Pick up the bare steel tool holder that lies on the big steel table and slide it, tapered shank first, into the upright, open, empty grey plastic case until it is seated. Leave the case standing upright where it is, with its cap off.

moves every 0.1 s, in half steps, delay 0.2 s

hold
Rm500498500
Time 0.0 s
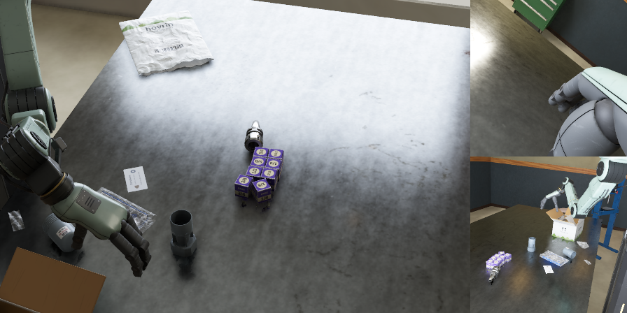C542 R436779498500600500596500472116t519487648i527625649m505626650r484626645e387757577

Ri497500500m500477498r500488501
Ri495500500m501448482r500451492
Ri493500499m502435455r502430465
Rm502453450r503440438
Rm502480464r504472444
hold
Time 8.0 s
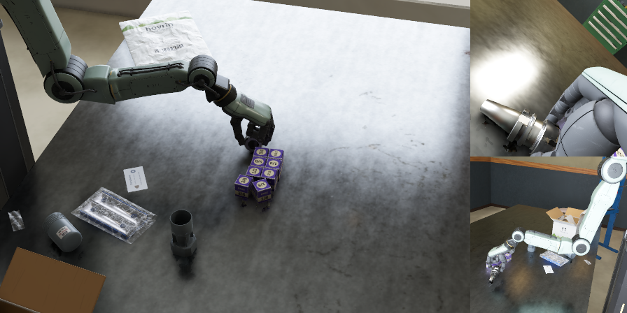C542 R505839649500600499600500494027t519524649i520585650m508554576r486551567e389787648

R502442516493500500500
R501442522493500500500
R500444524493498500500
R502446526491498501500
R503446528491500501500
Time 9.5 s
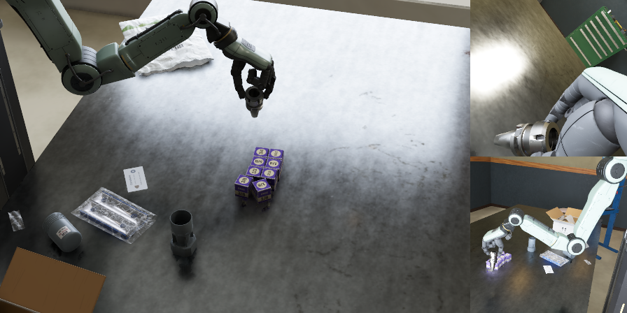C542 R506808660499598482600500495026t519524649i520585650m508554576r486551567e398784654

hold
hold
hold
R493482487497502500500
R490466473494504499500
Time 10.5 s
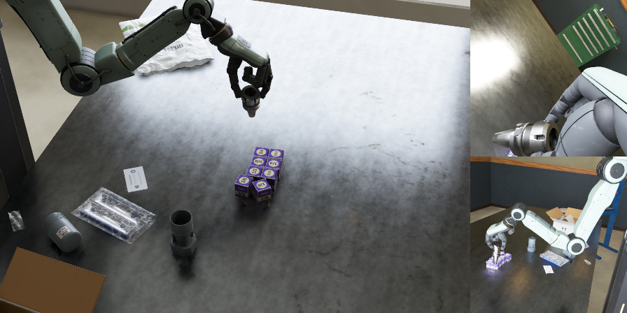C542 R503801650499597477600498491026t519524649i520585650m508554576r486551567e398784652

R475472407484508499500
R475476407484508499500
R475480407484508499500
R475482407484508499500
R477484406484508499500
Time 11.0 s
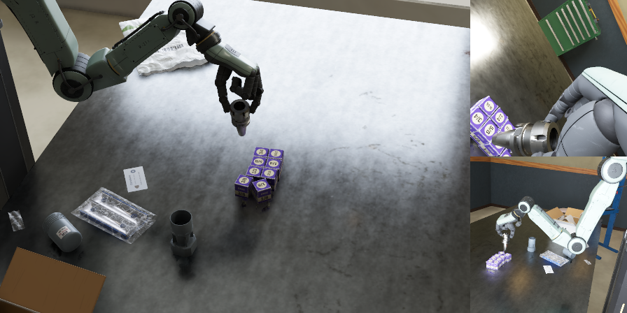C542 R496793624499593463599495485026t518525649i520585650m508554576r486552567e394785648

R477486406484508499500
R474488406484508499500
R474490406483508497500
R477492406483508497500
R477494406484508499500
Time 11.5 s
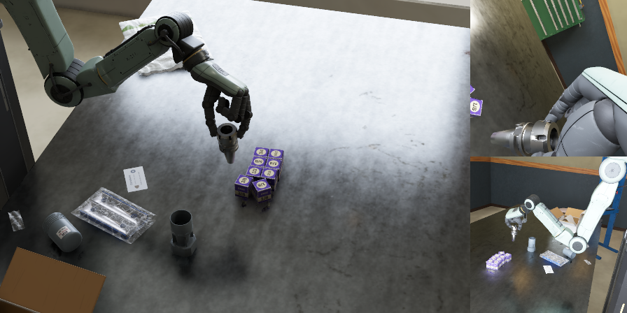C542 R489790597496587451597492478026t519525649i520585650m508554576r486552567e391786644

R475496404486508498500
R475498404489504498500t503531492
R477500406
R478502415
R481504425
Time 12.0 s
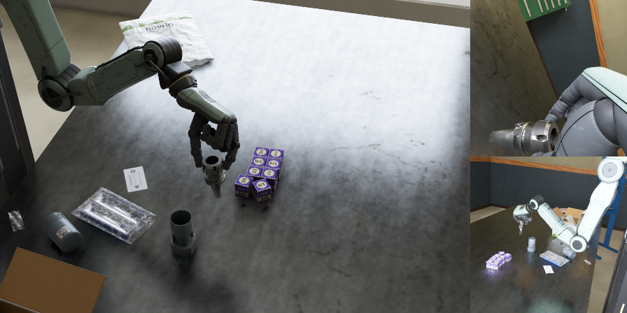C542 R482789569494581441596488473026t519525649i520585650m508554576r486552567e388786639

R486504443
R489502461
R494500482
R498498497
hold
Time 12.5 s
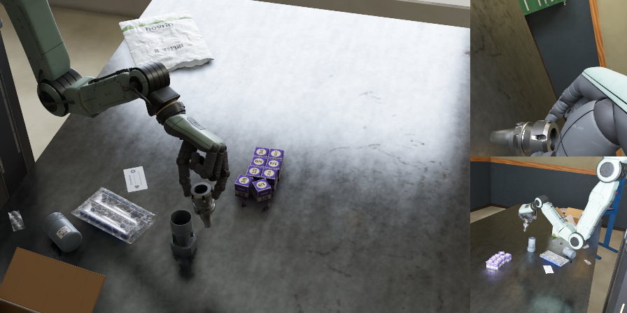C542 R477791550494580441596488474026t519525649i520585650m508554576r486552567e389785634

hold
hold
hold
R490496510
R480498520
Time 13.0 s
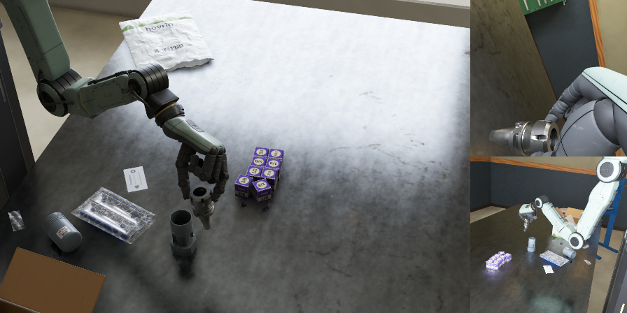C542 R477791549494580440596487474026t519525649i520585650m508554576r486552567e389785634

R469498529
R463498534499502498500
R456502539
R455508540
R460522536498500501500
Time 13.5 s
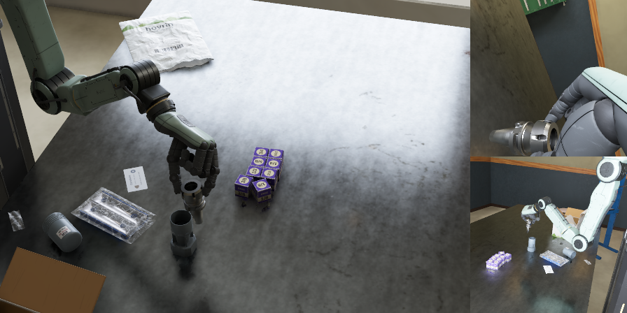C542 R470792556494580440595486473026t520525649i520585650m508554576r486552567e380788641

R468536528
R482542516
R495542506
R501536502
R501526502
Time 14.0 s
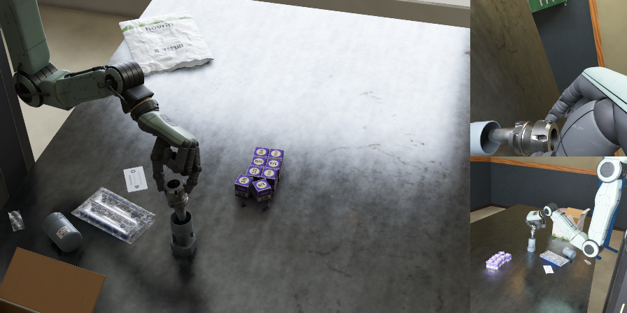C542 R461799563494579440595487473026t520525649i520585650m508554576r486552567e370789648

R500512503
hold
hold
hold
R500496500
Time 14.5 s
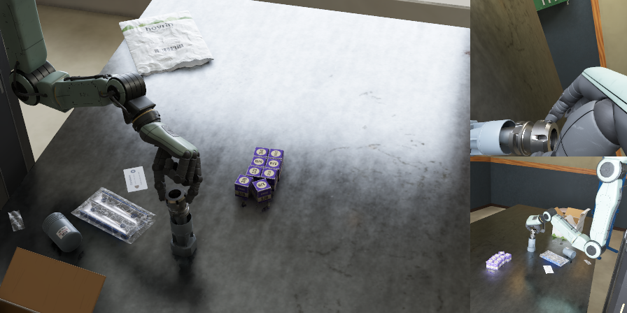C542 R462806563494579440595487473026t520525649i520585650m508554576r486552567e368789649

hold
R498500501499500498500
R498508501
R503510500497498500500
R507506500
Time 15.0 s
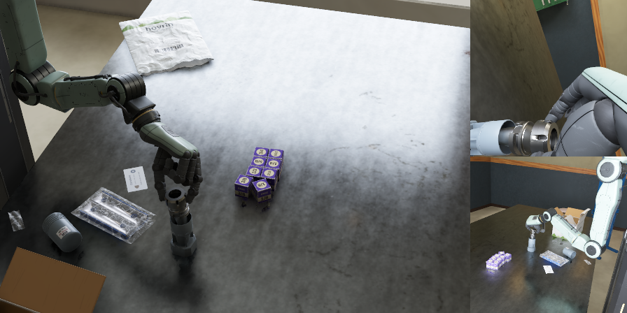C542 R462806563494579439595486473026t520525649i520585650m508554576r486552567e368789649

R506506501
R504504499
R503502500
R500502500
R498504501
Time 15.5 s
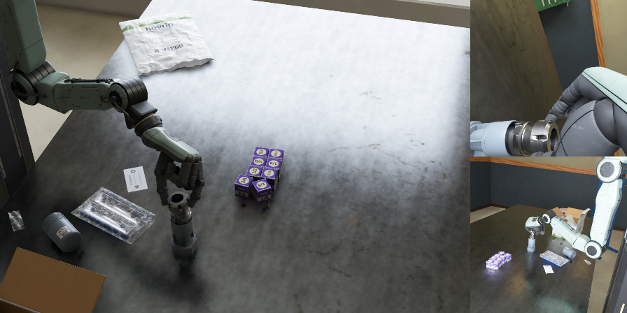C542 R463809563495579438596486474026t520525649i520585650m508554576r486552567e367789650

R497504502
R498502501
R501502502500500503500
R503504500502500506500
R504504499503500508500
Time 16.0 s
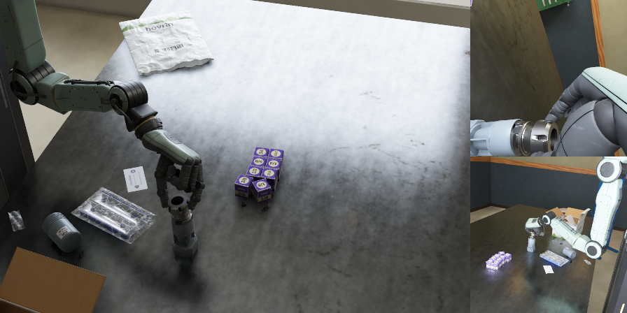C542 R463811563495579438596486474026t520525649i520585650m508554576r486552567e367789650

R506504501503500510500
R506506501503500510500
R504510499501500509500
R501512502502500506500
R500514503
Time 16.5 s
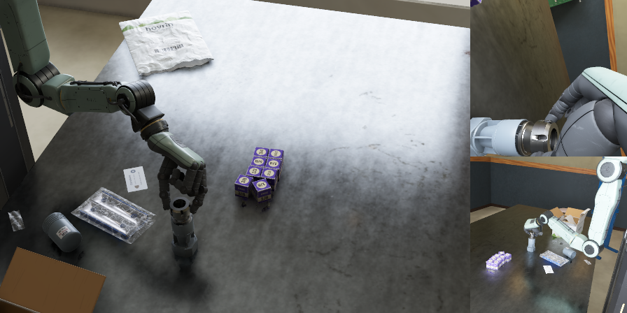C542 R464813563488579440596494474026t520525649i520585650m508554576r486552567e371789647

R500512500
R500510500
R498510501
R500508503
hold
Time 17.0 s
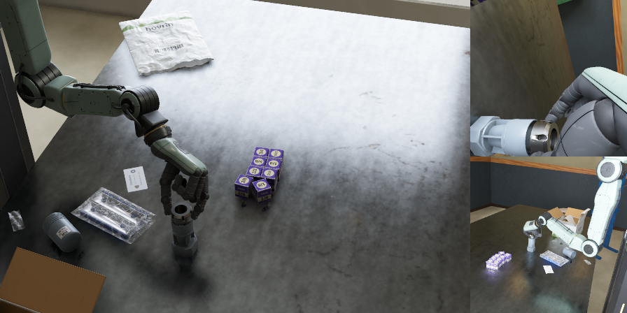C542 R464818562486580441596497474026t520525649i520585650m508554576r486552567e372789647

hold
Rt503529492i504471491
R500502500t501514497i502486497
Rt501500500i501500500
Rt500499500i500501500
hold
Ri500501500
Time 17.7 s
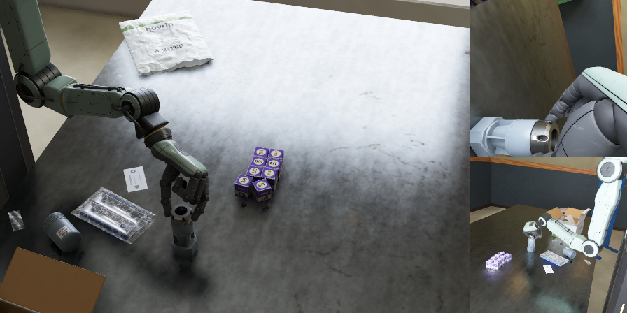C542 R464819563486580441596497474030t519522649i520587650m508554576r486552567e371789647

Rt500499500
Rt500495500i500505500m500500501r500499501
Rt501492500i500508500m500499506r500498506
Rt501492500i500509500m500500507r501497508
Rt501496500m500500507r501497508
Rt500499500m500500507r500499506
Rm500499506r500500504
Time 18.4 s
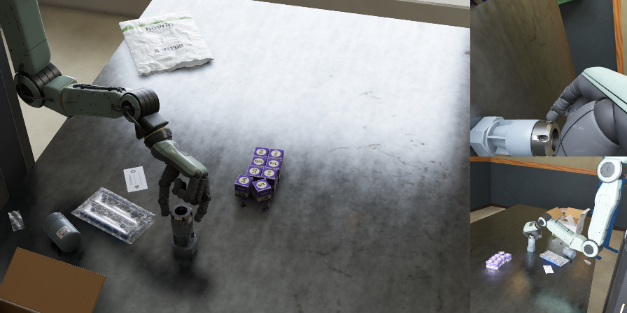C542 R464819563486580441596497474040t519515649i520595650m508553581r486549572e371789647

R498492501r500500503
R498480501r500500502
R501462504m500500501
R503446508
R505434514
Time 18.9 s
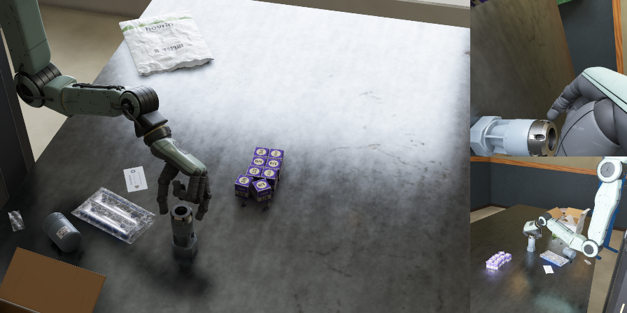C542 R464817563486579441596497474042t519514649i520598650m508553589r487548579e371789647

R505426521
R505432524
R504448522
R504466516
hold
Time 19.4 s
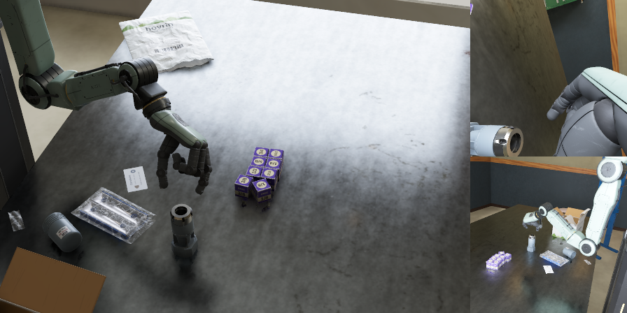C542 R465799567487579441596497474042t519514649i520598650m508553589r487548580e375788645

hold
hold
hold
hold
hold
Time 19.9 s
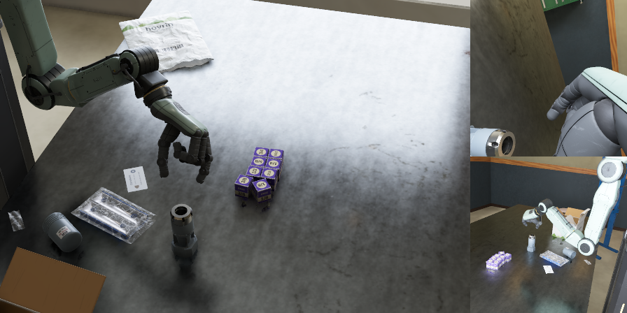C542 R465795569486580441596497474042t519514649i520598650m508553589r487548580e377788644

hold
hold
hold
hold
hold
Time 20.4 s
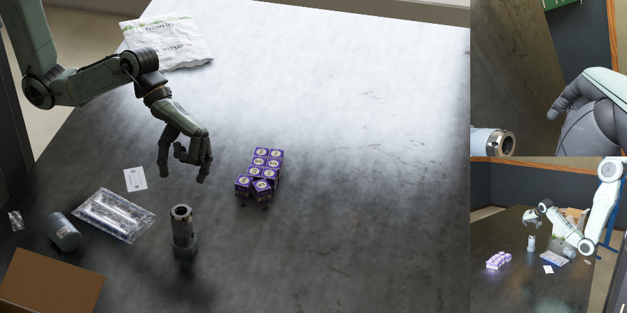C542 R465795569486580441596497474042t519514649i520598650m508553589r487548580e377788644

done
